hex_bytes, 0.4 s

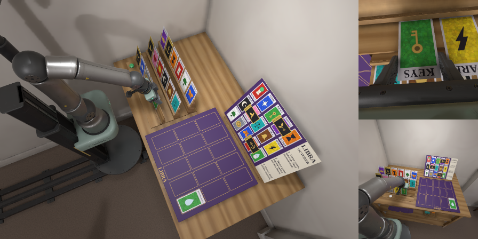R -119 956 531, 35 93 15, -38 0 92, 67. Camera 1860, 0 92 38, 100 0 0

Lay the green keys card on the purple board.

7667B25F5800800800688
